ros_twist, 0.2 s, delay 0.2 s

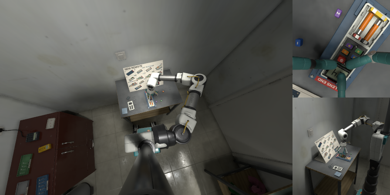R 451 -115 35, -1 1 -100, -16 99 1, 17, tips 0 -15 167, 13 8 167, -13 8 167. Base. Camera 47 -15 1073, 36 -5 -93, -14 -99 0

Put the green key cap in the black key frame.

twist: {linear: {x: -0.014, y: -0.034, z: 0.010}, angular: {x: -0.04, y: 0.01, z: 0.13}}
gripper: {position: 0.019}
thumb: {thumb_x: 0.000, thumb_y: -0.009, thumb_z: 0.000}
index: {index_x: 0.005, index_y: 0.004, index_z: 0.000}
middle: {middle_x: -0.010, middle_y: 0.003, middle_z: 0.002}
cmd_vel: {linear: {x: 0.000, y: 0.000}, angular: {z: 0.00}}
